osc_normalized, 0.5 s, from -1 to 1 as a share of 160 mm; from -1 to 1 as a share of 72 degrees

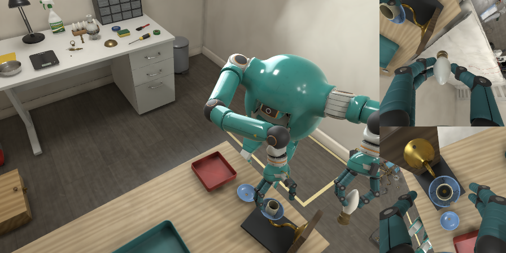R 549 191 172, 27 33 -90, 78 -63 1, 103, tips 0 -60 145, 12 58 146, -12 60 146. L 507 369 302, 48 15 -86, -40 91 -7, 25, tips 0 22 146, 12 -20 146, -12 -21 146. Base. Camera 1078 207 968, -57 -41 -71, -59 80 1

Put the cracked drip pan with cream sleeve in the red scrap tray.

[0.010, 0.000, -0.257, 0.000, 0.000, 0.000, -0.63, 0.000, 0.000, 0.000, 0.000, 0.000, 0.000, 0.000, 0.000, 0.000, 0.000, 0.000, 0.000, 0.000, 0.000, 0.000, 0.83, 0.000, 0.000, 0.000, 0.000, 0.000, 0.000, 0.000, 0.000, 0.000, 0.000, 0.000, 0.000]
